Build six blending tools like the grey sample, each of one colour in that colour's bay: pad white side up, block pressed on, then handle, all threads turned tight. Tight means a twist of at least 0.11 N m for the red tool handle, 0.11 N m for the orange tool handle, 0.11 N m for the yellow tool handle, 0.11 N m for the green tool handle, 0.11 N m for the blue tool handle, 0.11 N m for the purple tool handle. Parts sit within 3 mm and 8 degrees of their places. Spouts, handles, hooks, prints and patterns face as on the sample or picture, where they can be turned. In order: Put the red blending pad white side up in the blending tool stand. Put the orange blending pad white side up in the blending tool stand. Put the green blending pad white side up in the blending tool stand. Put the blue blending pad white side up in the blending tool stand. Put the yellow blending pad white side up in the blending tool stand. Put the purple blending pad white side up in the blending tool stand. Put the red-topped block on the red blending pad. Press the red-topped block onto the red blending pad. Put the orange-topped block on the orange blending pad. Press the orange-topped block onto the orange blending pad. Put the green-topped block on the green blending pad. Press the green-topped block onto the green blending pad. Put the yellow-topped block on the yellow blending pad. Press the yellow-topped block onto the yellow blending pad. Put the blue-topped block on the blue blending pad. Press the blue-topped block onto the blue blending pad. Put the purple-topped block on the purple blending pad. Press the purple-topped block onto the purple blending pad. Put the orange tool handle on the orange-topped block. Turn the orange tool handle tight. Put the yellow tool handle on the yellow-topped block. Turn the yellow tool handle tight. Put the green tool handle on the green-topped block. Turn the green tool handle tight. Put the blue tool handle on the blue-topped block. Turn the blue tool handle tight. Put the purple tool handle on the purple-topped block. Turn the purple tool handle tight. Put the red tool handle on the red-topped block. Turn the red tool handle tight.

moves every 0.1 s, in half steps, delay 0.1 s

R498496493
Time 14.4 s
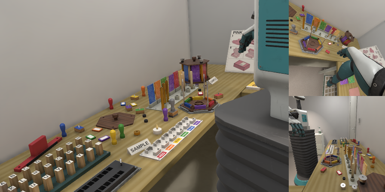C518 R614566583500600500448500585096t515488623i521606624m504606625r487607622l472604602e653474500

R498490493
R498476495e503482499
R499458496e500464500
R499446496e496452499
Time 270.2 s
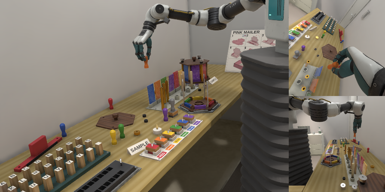C518 R493566614500600499429500430014t516530624i524561625m505559625r490543556l478542551e588528629

hold
hold
hold
hold
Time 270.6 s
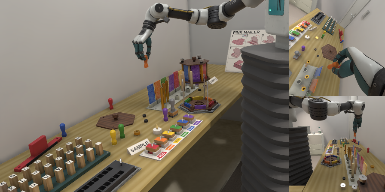C518 R493566614500600499429500430014t516530624i524561625m505559625r490543556l478542551e588528629

B500502499
B502507495
B504514489
B507521484
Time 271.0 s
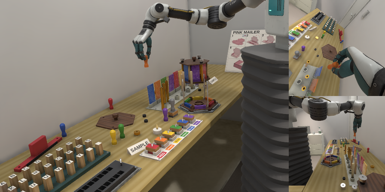C518 R494566614500600499428500430014t516530624i524561625m505559625r490543556l478542551e589528627

B509528479
B510535474
B512541469
B514546466
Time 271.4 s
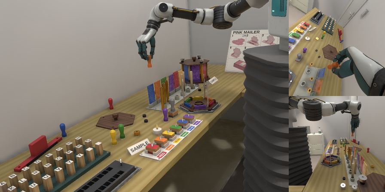C518 R499566610500600499425500434014t516530624i524561625m505559625r490543556l478542551e594528619

B517551461
B518555458
B520560454
B521563452
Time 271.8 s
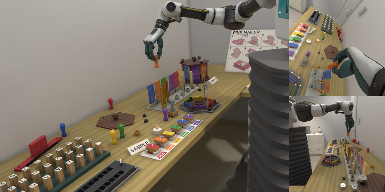C518 R508566600500600499417500445014t516530624i524561625m505559625r490543556l478542551e604528594

B522567449
Ri497487495 B523569448
B523570447
B523569447
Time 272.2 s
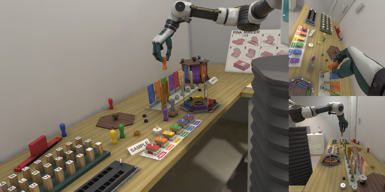C518 R517566587500600499409500458014t516530624i524561625m505559625r490543556l478542551e612528566

B523569447
B523569448
B523568448
B522566449
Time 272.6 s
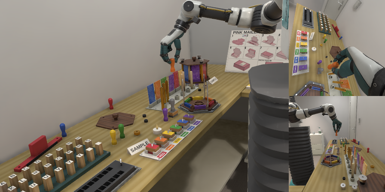C518 R524566575500600499404500470014t516530624i523561625m505559625r490543556l478542551e614528545

B521563452
B519559455
B518555458
B516551461
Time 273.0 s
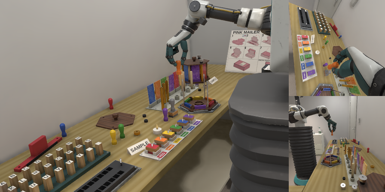C518 R529566559500600500401500486014t516530624i523561625m505559625r490543556l478542551e614528512

B515546465
B512540470
B510534474
Rt501525491i498488496 B508527479
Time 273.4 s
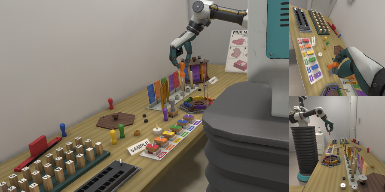C518 R531566549500600499400500496014t516530624i523561625m505559625r490543556l478542551e611528495

B507520485
B504514490
B502507495
hold
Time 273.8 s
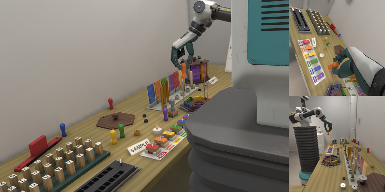C518 R532566545500600499400500500014t515530624i523561625m505559625r490543556l478542551e610528489

hold
hold
hold
hold
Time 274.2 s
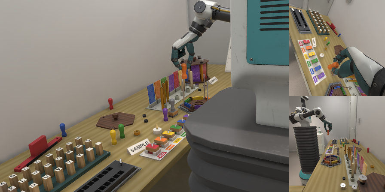C518 R532566545500600499400500500014t515530624i523561625m505559625r490543556l478542551e610528489

R483510477500486500500
R471528458500472500500
R457544442500460500500
R450550431500452500500
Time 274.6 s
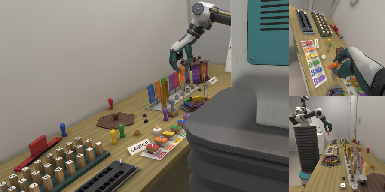C518 R528570540500600499401500487014t515530624i523561625m505559625r490543556l478542551e604536488

R444552425500448500500
R444552425502446501500
R444554425502448501500
R446554425500448500500
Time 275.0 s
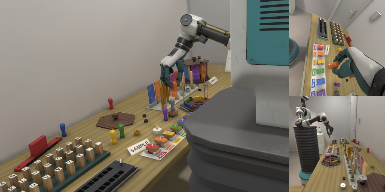C518 R517582525500600500413500451014t515530624i523561625m505559625r490543556l478542551e587550482

R448554426501448498500
R447556428501450498500
R455562437500456500500
R462568446500464500500
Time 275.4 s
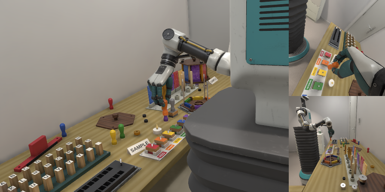C518 R507593512500600500433500426014t515530624i523561625m505559625r490543556l478542551e573558475

R480560467500478500500
R494544487
R501524498
R501508498502500501500
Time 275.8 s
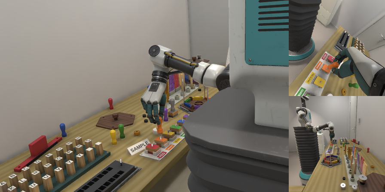C518 R501607505500600500447500415014t515530624i523561625m505559625r490543556l478542551e562562468

R501500496
Rt500525490
hold
hold
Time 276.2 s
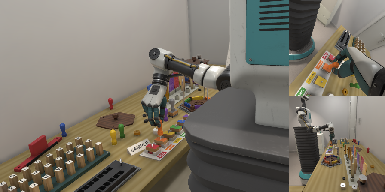C518 R502608505500600500447500415014t515531624i523561625m505559625r490543556l478542551e562562467

hold
hold
R500496500
R502496501
hold
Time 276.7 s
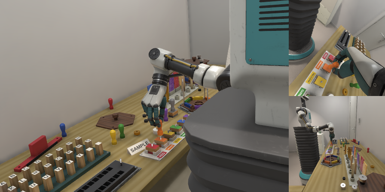C518 R501607505500600500447500415014t514531624i523561625m505559625r490543556l478542551e562562467

hold
hold
R501498496
R501502496
R501504498
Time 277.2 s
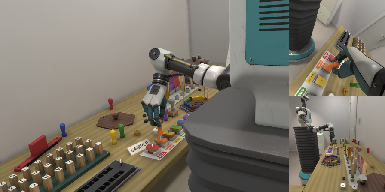C518 R502608505500600500447500415014t514531624i523561625m505559625r490543556l478542551e562562467

R501506498
R501506498
R501506496
R499506496
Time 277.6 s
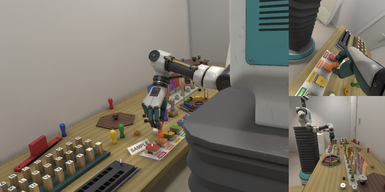C518 R502610505500600500447500415014t514531624i523561625m505559625r490543556l478542551e562562467

R499506496
R501496498
Rt502524491i498487495
hold
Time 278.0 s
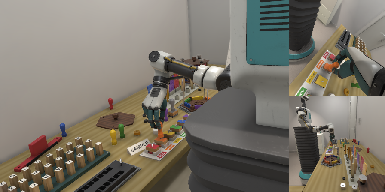C518 R502610505500600500447500415014t514531624i523561625m505559625r490543556l478542551e562562467

hold
R501496496
hold
R501498496
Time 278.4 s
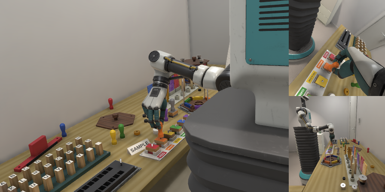C518 R502610505500600500447500415014t514531624i523561625m505559625r490543556l478542551e562562467

R501500496498500499500
R502504494
R502506494
R501496498
R501496498
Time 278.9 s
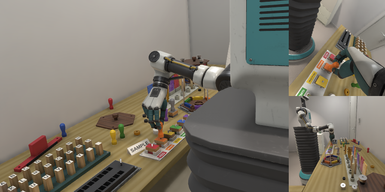C518 R502610505500600500447500415014t514530624i523561625m505559625r490543556l478542551e562562467

hold
hold
hold
hold
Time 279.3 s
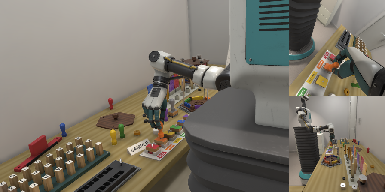C518 R502610505500600499447500415014t514530624i523561625m505559625r490543556l478542551e562562467

R502490494
R502484494501500503500
R501484496
R501488498
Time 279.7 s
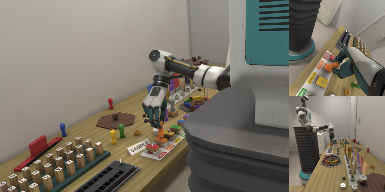C518 R502609505499600500447499415014t514530624i523561625m505559625r490543556l478542551e563563467

hold
hold
hold
hold
R499498497
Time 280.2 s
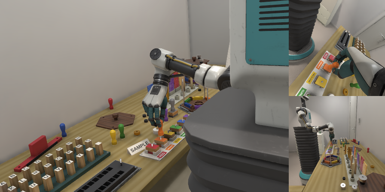C518 R502608505499600500447499415014t514530624i523561625m505559625r490543556l478542551e563562467

R496500499t503525491
R496504499
R499506497
R501506496
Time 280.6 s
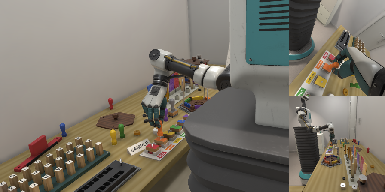C518 R501609505499600500447499415014t515530624i523561625m505559625r490543556l478542551e562562467

R501506496
R501508496
R501506496
R501504498
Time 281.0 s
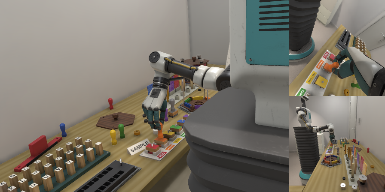C518 R502611505499600500447499415014t515530624i523561625m505559625r490543556l478542551e562562467

R501502498
hold
hold
R501498498501544498500
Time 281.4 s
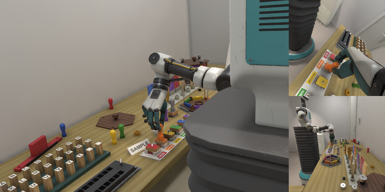C518 R502612505499600500447499415014t515530624i523561625m505559625r490543556l478542551e562562467

R501500498501586498500
R503500497500606500500
R503500499502608501500
R501500498502608501500
